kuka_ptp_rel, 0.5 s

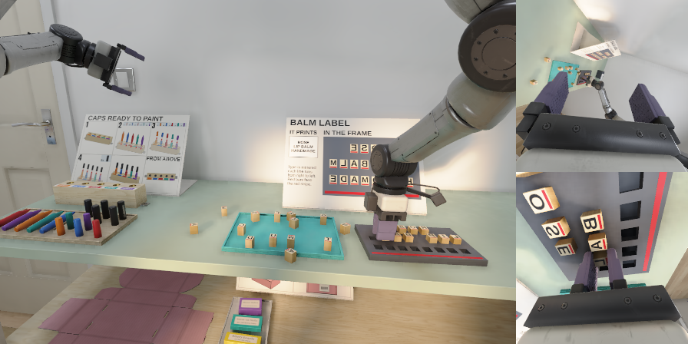R joints -8 42 -38 87 32 -55 102, 251 -361 832, 0 0 -100, -95 -30 0, 19. L joints -42 11 40 136 92 -74 23, 224 327 1194, 62 -66 -42, 27 -33 91, 94. Torso joints 723. Base. Camera -434 -331 1151, 89 38 -27, 39 -92 0

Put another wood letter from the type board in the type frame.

R: PTP_REL {A1 -0.03, A2 -0.25, A3 0.08, A4 -0.08, A5 -0.66, A6 -0.26, A7 0.64}
R: GRIP(34.0)
